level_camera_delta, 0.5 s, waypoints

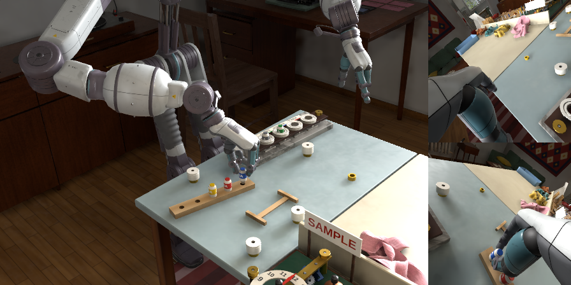R 34 829 1250, 0 100 0, 89 0 -46, 7, tips 21 37 153, 24 75 155, 9 55 84. L 422 751 1578, 0 100 0, -39 0 92, 84, tips 22 13 152, 22 -129 153, 9 -54 93. Base. Camera 1673, -3 51 86, 100 6 0

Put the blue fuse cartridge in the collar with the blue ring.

R549469572500500500493t501509498i502490497m500501495 L500500500500500500501t500500500i500499500m500500500 B500500500
